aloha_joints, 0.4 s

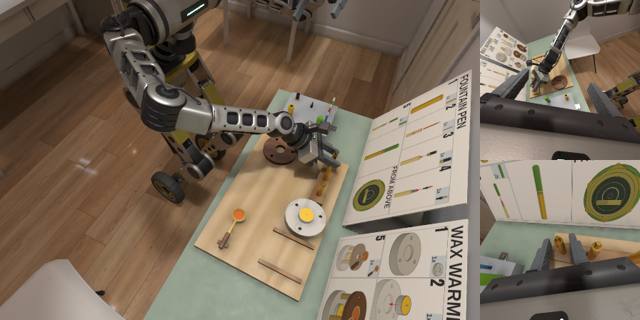R joints 92 28 -114 81 -137 22 64, 652 -63 61, 72 41 -56, 50 -87 0, 34. L joints 59 37 -15 103 -71 90 -53, 429 122 321, 8 -91 -41, -89 12 -43, 110. Torso joints 309. Camera 715 -628 747, -33 48 -82, 81 58 2
[1.028, 0.644, -0.255, 1.805, -1.232, 1.570, -0.932, 1.00, 1.614, 0.490, -1.993, 1.417, -2.395, 0.386, 1.110, 0.31, 0.309]

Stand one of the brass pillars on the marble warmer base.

[1.028, 0.644, -0.255, 1.805, -1.232, 1.570, -0.932, 1.00, 1.617, 0.490, -1.994, 1.418, -2.392, 0.387, 1.109, 0.31, 0.309]
